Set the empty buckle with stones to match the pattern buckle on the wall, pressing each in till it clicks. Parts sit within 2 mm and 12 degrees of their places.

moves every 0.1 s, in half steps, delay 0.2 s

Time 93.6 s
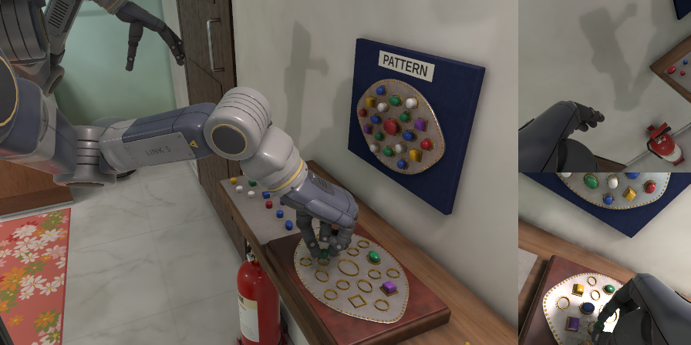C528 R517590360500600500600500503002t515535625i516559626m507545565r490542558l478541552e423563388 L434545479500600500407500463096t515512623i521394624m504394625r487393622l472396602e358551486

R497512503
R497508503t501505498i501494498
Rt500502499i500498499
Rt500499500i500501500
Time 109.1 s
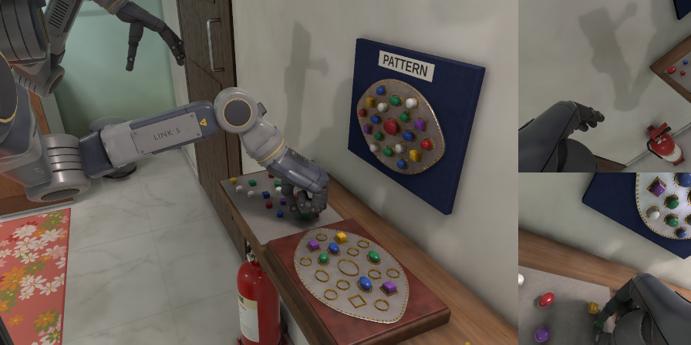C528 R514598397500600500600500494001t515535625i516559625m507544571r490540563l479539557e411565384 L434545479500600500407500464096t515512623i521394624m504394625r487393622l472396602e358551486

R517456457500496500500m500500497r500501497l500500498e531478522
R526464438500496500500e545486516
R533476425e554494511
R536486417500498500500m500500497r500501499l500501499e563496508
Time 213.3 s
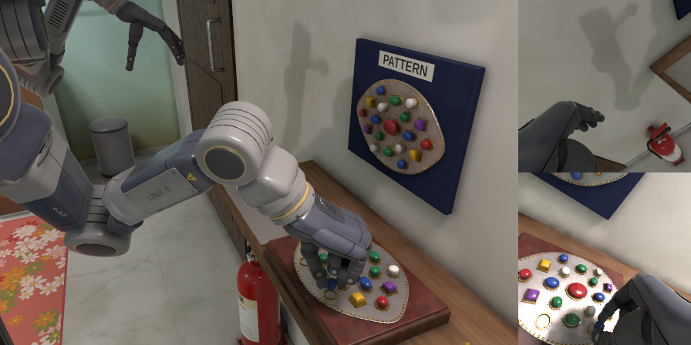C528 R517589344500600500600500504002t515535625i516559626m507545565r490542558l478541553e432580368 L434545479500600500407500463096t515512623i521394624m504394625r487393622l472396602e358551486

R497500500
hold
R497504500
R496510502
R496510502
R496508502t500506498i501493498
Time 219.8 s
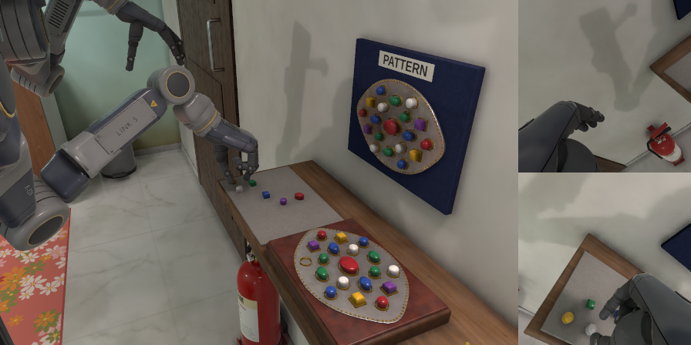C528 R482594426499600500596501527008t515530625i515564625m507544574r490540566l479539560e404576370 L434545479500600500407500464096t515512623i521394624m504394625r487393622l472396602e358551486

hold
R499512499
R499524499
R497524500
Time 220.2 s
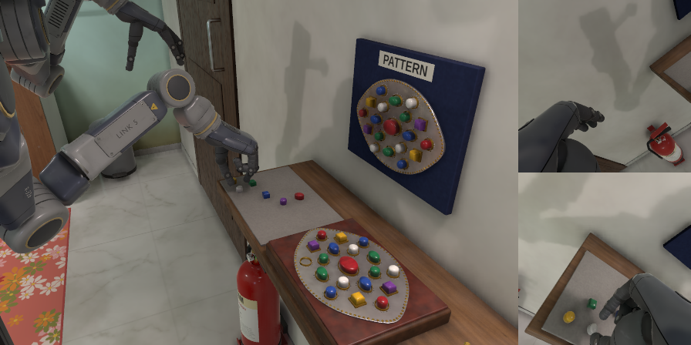C528 R482595426500600500596500528008t515530625i515564625m507544574r490540566l479539560e404576369 L434545479500600500407500463096t515512623i521394624m504394625r487393622l472396602e358551486

R497516500
R499508501
hold
hold
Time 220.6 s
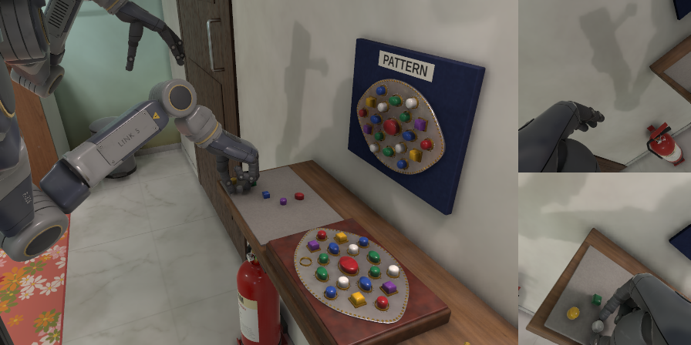C528 R482600425500600500596500528008t515530625i515564625m507544574r490540566l479539560e405578367 L434545479500600500407500463096t515512623i521394624m504394625r487393622l472396602e358551486

Rt500506499i500497500
Rt500507499i500496500
hold
Rt500504500i500496500
Rt501502499i501498499
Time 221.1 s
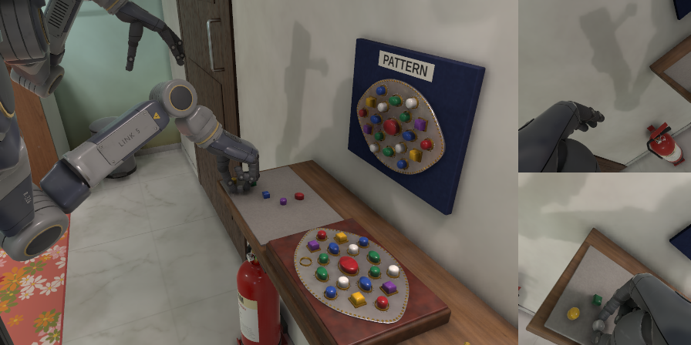C528 R482600426500600500596500528003t515534624i515561625m507544574r490540566l479539560e405578367 L434545479500600500407500463096t515512623i521394624m504394625r487393622l472396602e358551486

Rt501506498i501494498m500500497r500500498l500500498
R497500500r500500497
R497488500t501507498i501493498m500500497l501500497
R499476499501496499500t501505499i501495499m500500497r500500497
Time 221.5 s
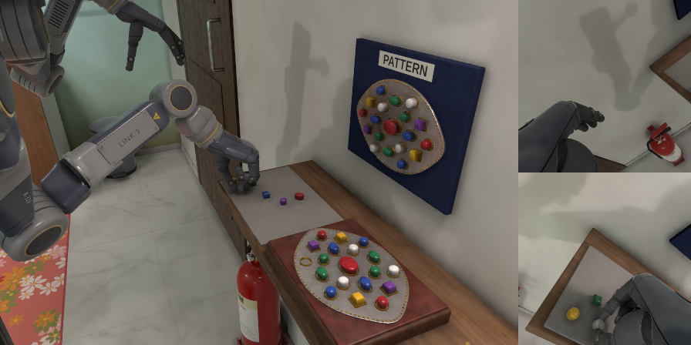C528 R482600426500600500596500528002t515535624i516560625m507544573r490541565l479540559e405578367 L434545479500600500407500463096t515512623i521394624m504394625r487393622l472396602e358551486

R501464490501492499500t500503499i500497499m500500497r500500497l500500498
R506456476499490499500m500500497l500500498
R517460454499488499500r500501498l500501498
R527468433500486500500e516504503
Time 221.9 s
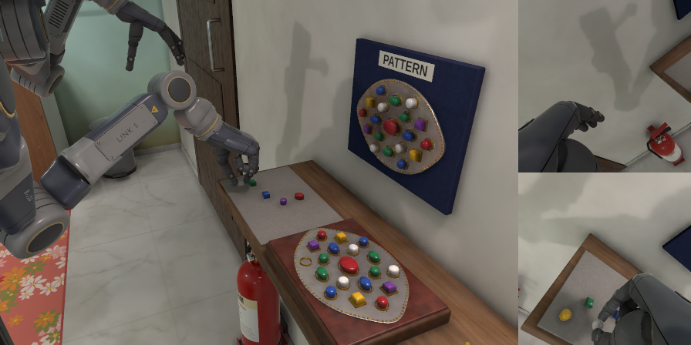C528 R483594424500600501595499532002t515535624i516560625m507544569r490540561l479540556e405578368 L434545479500600500407500463096t515512623i521394624m504394625r487393622l472396602e358551486

R532478422499486501500
R534484417500488500500
R535490413500488500500
R535494413500488500500
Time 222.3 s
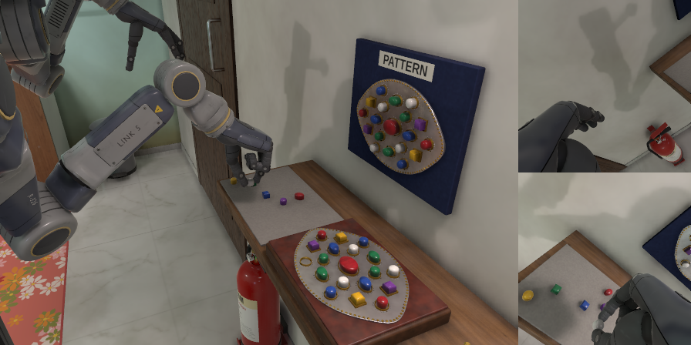C528 R490587409500600500591500542002t515535624i516560625m507544568r490541560l479541554e408579368 L434545479500600500407500464096t515512623i521394624m504394625r487393622l472396602e358551486

R535496413500488500500e538504502
R535498413499488501500e541500508
R533500415499488499500e550500507
R533502415499488499500e554500505
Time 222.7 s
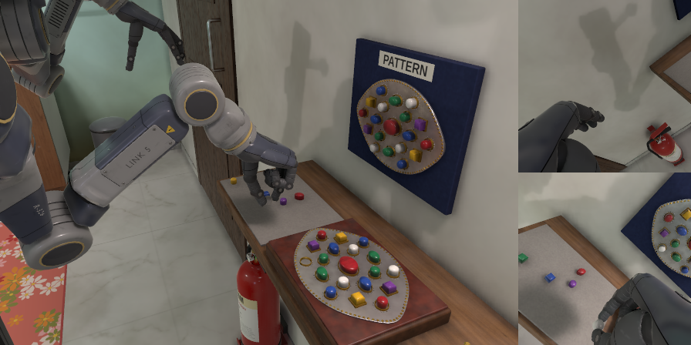C528 R498586389500600501587500550002t515535624i516560625m507544568r490541560l479541554e415582366 L434545479500600500407500463096t515512623i521394624m504394625r487393622l472396602e358551486

R532504419500486500500t501504499i501496499e560498505
R530506425500486500500t501505499i501495499e561496504
R525510436499488499500t501506499m500500499r499501499e554496503
R519512452499488499500t500507498i500494498m500500498l500500499e544496499
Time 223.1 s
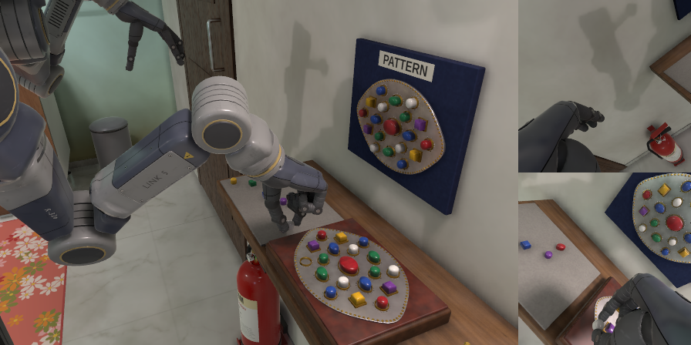C528 R506586370500600501581500559002t515535624i516560625m507544568r490541560l479541554e426582366 L434545479500600500407500463096t515512623i521394624m504394625r487393622l472396602e358551486

R511514470500490500500r500501498e529500494
R503516484500492500500t500505499i501494499m500500498l500500499
R500510494i501495499r500500499
Rt501503499i501496499m500500501r500500501
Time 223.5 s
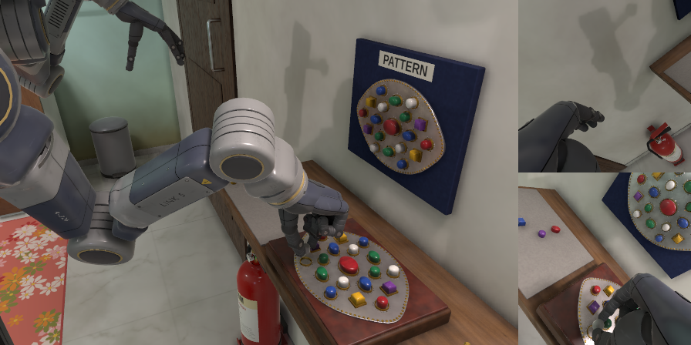C528 R510589361500600500576499565001t515536624i516560625m507544566r490542559l478541553e434582366 L434545479500600500407500463096t515512623i521394624m504394625r487393622l472396602e358551486

Rl500500501
R496500502
Rt500504499m500500501r500499501
R497506500
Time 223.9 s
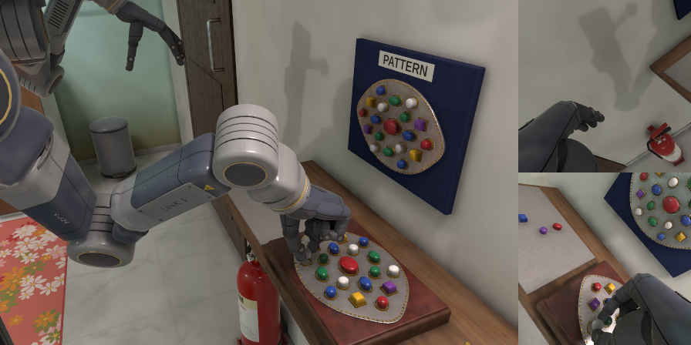C528 R510590360500600500575500566002t515535624i516560625m507544566r490542559l478541554e435582365 L434545479500600500407500463096t515512623i521394624m504394625r487393622l472396602e358551486

R497510500
R496510502
R496508502t500503499i500497499
Rt500501500i500499500
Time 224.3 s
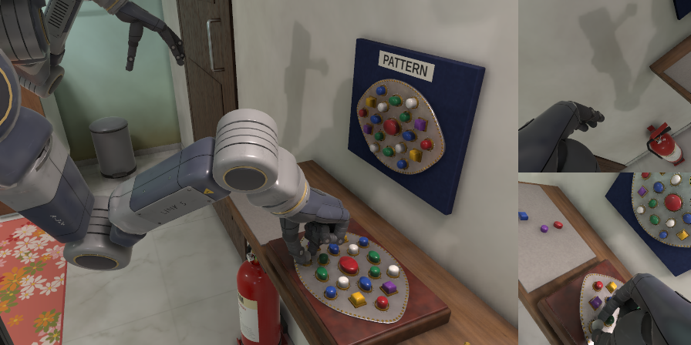C528 R510591360500600500575500566002t515535624i516560625m507544567r490541560l478541554e434583364 L434545479500600500407500463096t515512623i521394624m504394625r487393622l472396602e358551486

Rt500499500i500501500
Rt500498500i500502500
Rt501497500i500503500
R497500500
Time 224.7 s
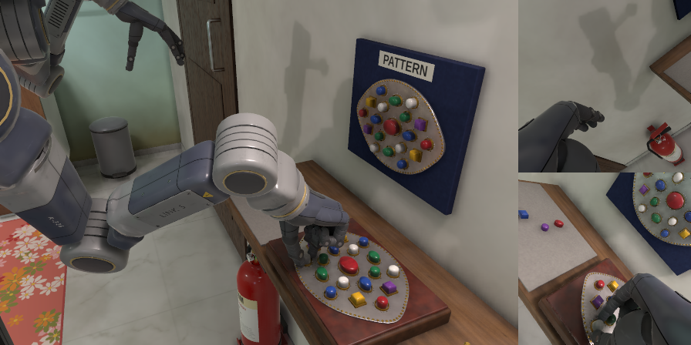C528 R510592360500600500575500566003t514534624i516561625m507544567r490541560l478541554e433583363 L434545479500600500407500464096t515512623i521394624m504394625r487393622l472396602e358551486

Rt501497500i500501500m500500502r500500502l500500501
Rt500498500l500500502
Ri499500500m499501503l500500503
Rm499501503r500500502l500500502
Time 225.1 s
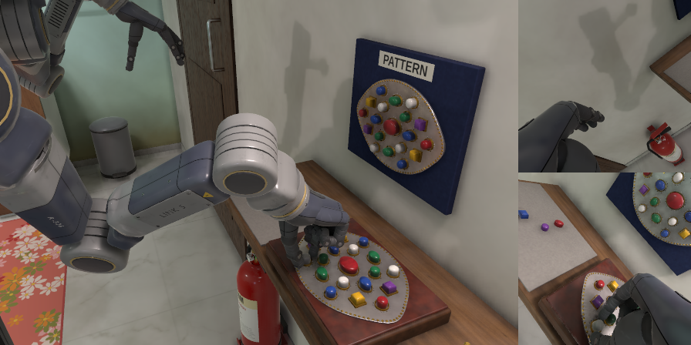C528 R510592360500600500575500566007t515531624i516563625m507544568r490541560l478541554e433583363 L434545479500600500407500463096t515512623i521394624m504394625r487393622l472396602e358551486

Rm500500502r500500502l500500502
Rm500500502r500500502
Rm500500502r500500502
R496498502r500500502
R496488502m500500502l501499501
R496478499499500501500r500499501
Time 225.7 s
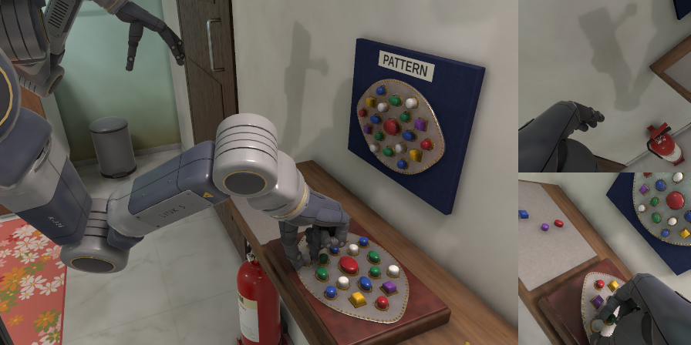C528 R510592360500600500575500566009t515530624i515564625m506544572r490541564l478541558e433583363 L434545479500600500407500463096t515512623i521394624m504394625r487393622l472396602e358551486

R490478493495500506500m500499501
R484484491492500509500l500499501
R484492491492500509500
R490498493495500506500
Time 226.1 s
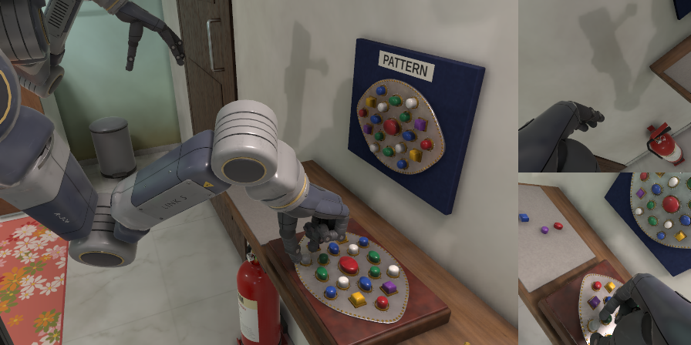C528 R510589360499600499575501566009t515530624i515564625m506544574r490540566l479540559e436582365 L434545479500600500407500463096t515512623i521394624m504394625r487393622l472396602e358551486

R494504497
R496510502
R497514500
R497518500
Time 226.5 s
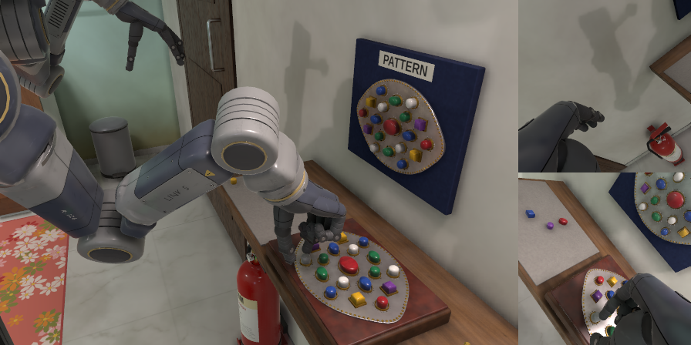C528 R507588358494600495575508566008t515530624i515563625m506543574r490540566l478539560e438581365 L434545479500600500407500463096t515512623i521394624m504394625r487393622l472396602e358551486

R499524499499500501500i500502500
R497530497
R494534497i499505502
R493536496i499507503e487506494
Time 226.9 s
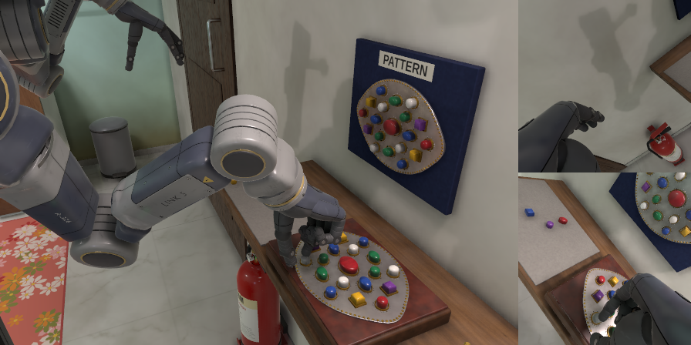C528 R507589358495600495575507566007t515530624i516561624m506543574r490540566l478539560e436582364 L433545479500600500407500463096t515512623i521394624m504394625r487393622l472396602e358551486

R493536496i498508504
Ri498510504
Ri498512505
Ri498514505
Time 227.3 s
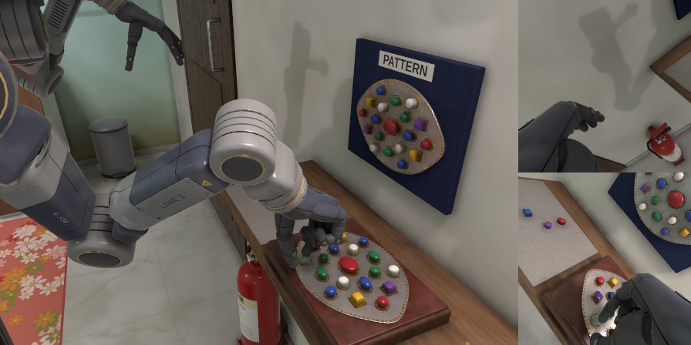C528 R508590358497600496575504566005t515530624i516557622m506543574r490540566l478539560e435582364 L433545479500600500407500463096t515512623i521394624m504394625r487393622l472396602e358551486

R490532493i497516505
R490514493i497517504
R491494495i497518504
R495482488497502503500
R497472476501506499500t500498500i499509500
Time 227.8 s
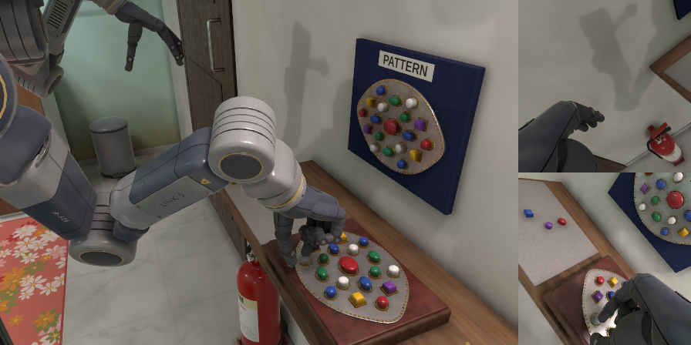C528 R507589358496600496575506566007t515530624i515561625m506543574r490540566l478539560e436582365 L433545479500600500407500463096t515512623i521394624m504394625r487393622l472396602e358551486

R496470456503508497500t500494500i501499498
R497476438501508496500i501496498
R498484434500506497500i501496498e547484499
R501490436501506499500e557454532
